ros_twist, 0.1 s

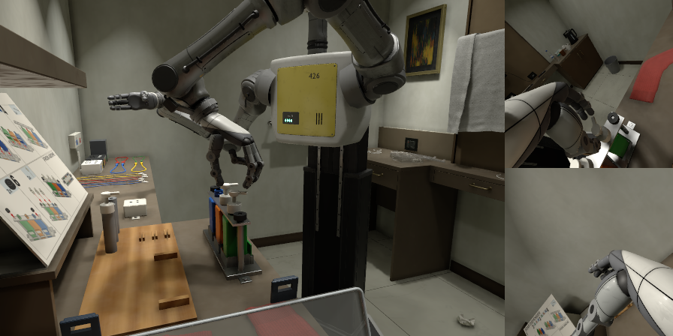R 410 -561 375, 76 65 -4, 65 -76 -9, 104, tips 9 -10 133, 25 112 135, 7 113 135, -11 113 131. L 540 87 196, 0 0 -100, 51 -86 0, 44, tips 14 -21 134, 26 -81 135, 7 -81 135, -11 -44 71. Base. Camera 1033 572 361, -74 -65 -20, -66 75 -1

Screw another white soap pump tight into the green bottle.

right_twist: {linear: {x: 0.000, y: 0.000, z: 0.000}, angular: {x: 0.00, y: 0.00, z: 0.00}}
right_gripper: {position: 0.104}
right_thumb: {thumb_x: 0.000, thumb_y: 0.000, thumb_z: 0.000}
right_index: {index_x: 0.000, index_y: 0.000, index_z: 0.000}
right_middle: {middle_x: 0.000, middle_y: 0.000, middle_z: 0.000}
right_ring: {ring_x: 0.000, ring_y: 0.000, ring_z: 0.000}
left_twist: {linear: {x: -0.001, y: 0.007, z: 0.002}, angular: {x: -0.02, y: -0.01, z: 2.01}}
left_gripper: {position: 0.044}
left_thumb: {thumb_x: 0.000, thumb_y: 0.000, thumb_z: 0.000}
left_index: {index_x: 0.000, index_y: 0.000, index_z: 0.000}
left_middle: {middle_x: 0.000, middle_y: 0.000, middle_z: 0.000}
left_ring: {ring_x: 0.000, ring_y: 0.000, ring_z: 0.000}
cmd_vel: {linear: {x: 0.000, y: 0.000}, angular: {z: 0.00}}
